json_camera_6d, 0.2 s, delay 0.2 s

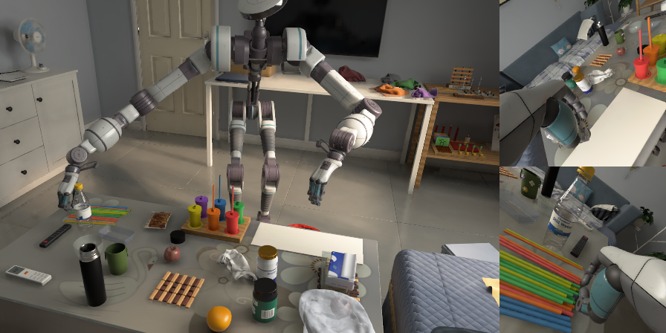R -838 199 1799, -4 94 34, -19 33 -92, 0, tips 24 44 133, 27 72 135, 8 54 93. L 275 130 1556, -3 91 41, 60 -31 74, 21, tips 21 -37 153, 30 -79 155, 6 -79 155. Camera 967, 3 -91 -41
{"right": {"position": [-0.838, 0.199, 1.799], "rotation": [0.980, 0.106, -0.168, -0.194, 0.328, -0.925], "gripper": 0.000, "thumb": [0.024, 0.044, 0.133], "index": [0.027, 0.072, 0.135], "middle": [0.008, 0.054, 0.093]}, "left": {"position": [0.275, 0.130, 1.556], "rotation": [-0.801, -0.269, 0.535, 0.597, -0.310, 0.739], "gripper": 0.021, "thumb": [0.021, -0.037, 0.153], "index": [0.030, -0.079, 0.155], "middle": [0.006, -0.079, 0.155]}}

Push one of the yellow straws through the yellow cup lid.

{"right": {"position": [-0.826, 0.209, 1.799], "rotation": [0.980, 0.106, -0.170, -0.196, 0.327, -0.924], "gripper": 0.000, "thumb": [0.024, 0.045, 0.133], "index": [0.027, 0.072, 0.135], "middle": [0.008, 0.055, 0.093]}, "left": {"position": [0.275, 0.129, 1.556], "rotation": [-0.801, -0.269, 0.535, 0.598, -0.310, 0.739], "gripper": 0.022, "thumb": [0.021, -0.037, 0.153], "index": [0.030, -0.079, 0.155], "middle": [0.006, -0.079, 0.155]}}
